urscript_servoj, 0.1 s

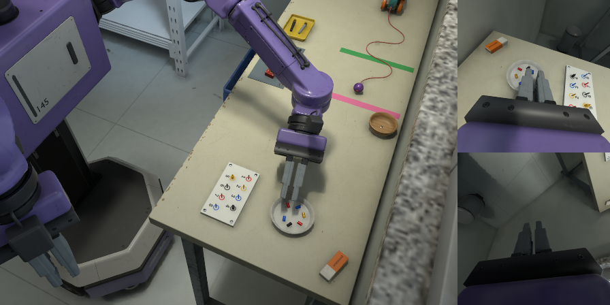R joints 162 53 44 95 74 120 -163, 483 -349 260, 22 -13 -97, 50 87 0, 11. L joints 114 5 24 56 61 -62 94, 675 -2 44, 15 -85 -50, -98 -18 0, 11. Torso joints 570. Camera 745 -421 740, -26 53 -81, 90 43 0
servoj([2.8206, 0.9244, 0.7765, 1.6626, 1.2947, 2.0919, -2.8409]) # right
rq_move(224) # right
servoj([1.9867, 0.0954, 0.4239, 0.9804, 1.0568, -1.0842, 1.6401]) # left
rq_move(226) # left
set_torso([0.570])

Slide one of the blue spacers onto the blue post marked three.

servoj([1.9339, 0.0379, 0.4357, 0.8941, 1.0545, -1.0839, 1.6709]) # left
